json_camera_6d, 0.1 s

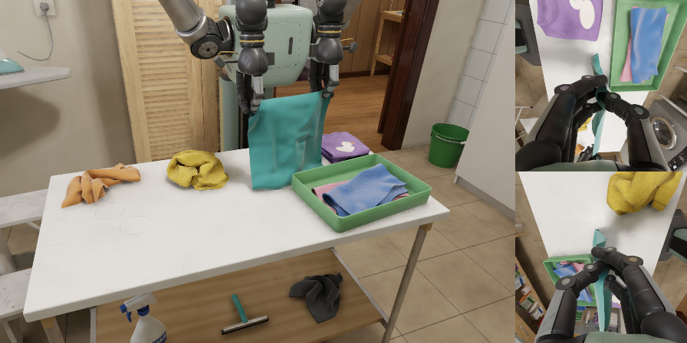R -11 -167 947, 1 91 41, -40 -37 84, 0, tips 0 -2 144, 23 -5 144, 0 12 150, -23 -5 144. L 184 -215 1013, 0 90 43, 41 39 -83, 0, tips 0 3 142, 23 0 144, 0 -12 148, -23 0 144. Base. Camera 1374, 3 -86 -51
{"right": {"position": [-0.011, -0.167, 0.947], "rotation": [-0.917, 0.176, -0.358, -0.399, -0.372, 0.838], "gripper": 0.000, "thumb": [0.000, -0.002, 0.144], "index": [0.023, -0.005, 0.144], "middle": [0.000, 0.012, 0.150], "ring": [-0.023, -0.005, 0.144]}, "left": {"position": [0.184, -0.215, 1.013], "rotation": [0.914, -0.175, 0.367, 0.406, 0.389, -0.827], "gripper": 0.000, "thumb": [0.000, 0.003, 0.142], "index": [0.023, 0.000, 0.144], "middle": [0.000, -0.012, 0.148], "ring": [-0.023, 0.000, 0.144]}, "base": [0.000, 0.000, 0.000]}

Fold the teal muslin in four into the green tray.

{"right": {"position": [-0.020, -0.168, 0.970], "rotation": [-0.917, 0.182, -0.355, -0.399, -0.413, 0.819], "gripper": 0.000, "thumb": [0.000, 0.008, 0.139], "index": [0.023, -0.005, 0.143], "middle": [0.000, -0.003, 0.144], "ring": [-0.023, -0.005, 0.144]}, "left": {"position": [0.176, -0.215, 1.036], "rotation": [0.914, -0.174, 0.367, 0.406, 0.413, -0.815], "gripper": 0.000, "thumb": [0.000, -0.004, 0.139], "index": [0.023, 0.000, 0.144], "middle": [0.000, 0.000, 0.144], "ring": [-0.023, 0.000, 0.144]}, "base": [0.000, 0.000, 0.000]}
